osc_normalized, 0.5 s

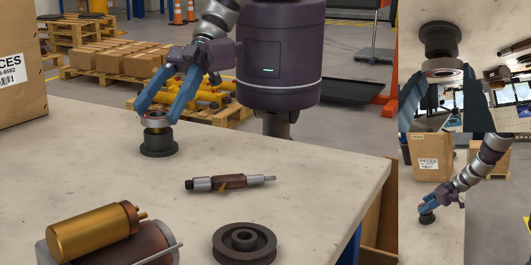R 717 53 92, 79 5 -61, -7 100 0, 78. Camera 1582 673 456, -79 -50 -36, -53 85 -2

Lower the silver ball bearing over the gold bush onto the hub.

[0.000, -0.001, -0.075, 0.000, 0.000, 0.000, -0.03]
